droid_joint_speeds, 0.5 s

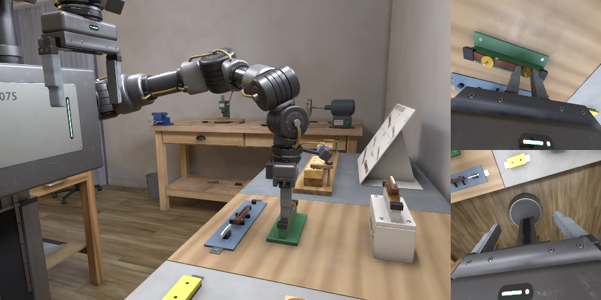R joints 160 11 -124 117 -41 54 -161, 376 -91 334, 0 0 -100, 0 -100 0, 110. L joints 104 13 -118 65 -73 22 147, 641 202 62, 0 1 -100, 10 -99 -1, 21. Torso joints 685. Base. Camera 779 -487 339, -38 91 -19, 92 38 -3

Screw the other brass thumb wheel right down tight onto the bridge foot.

[0.00, 0.00, 0.00, 0.00, 0.00, 0.00, 0.00, 0.00, 0.13, -0.05, -0.33, 0.11, 0.31, 0.20, -1.98, 0.85, 0.000, 0.000, 0.000, 0.000]
